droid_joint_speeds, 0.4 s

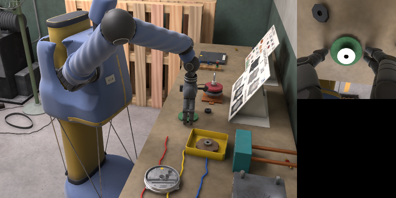R joints 132 23 -119 122 -61 27 -103, 612 -41 25, 0 0 -100, 33 -94 0, 109, tips 0 -67 177, 15 65 179, -15 65 178. Torso joints 455. Base. Camera 1080 -1311 820, -42 77 -47, 88 48 -1

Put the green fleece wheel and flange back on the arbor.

[-0.01, 0.00, 0.00, 0.00, 0.00, -0.01, 0.00, 0.28, 0.000, 0.000, 0.000, 0.000, 0.000, 0.000, 0.000, 0.000, 0.000, 0.000, 0.000, 0.000, 0.000]
